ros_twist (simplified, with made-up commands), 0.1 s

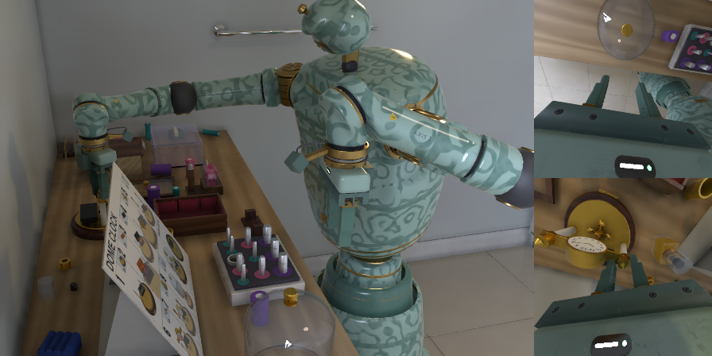R 647 -300 867, 0 0 -100, -28 96 0, 26. L 440 378 1035, 1 0 -100, -35 -94 0, 48. Base. Camera 961 998 1493, -48 -77 -42, -85 52 1

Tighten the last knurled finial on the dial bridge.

right_twist: {linear: {x: -0.015, y: -0.005, z: 0.113}, angular: {x: 0.00, y: 0.00, z: 0.00}}
right_gripper: {position: 0.032}
left_twist: {linear: {x: 0.149, y: -0.042, z: -0.071}, angular: {x: -0.01, y: 0.03, z: -0.05}}
left_gripper: {position: 0.048}
cmd_vel: {linear: {x: 0.000, y: 0.000}, angular: {z: 0.00}}
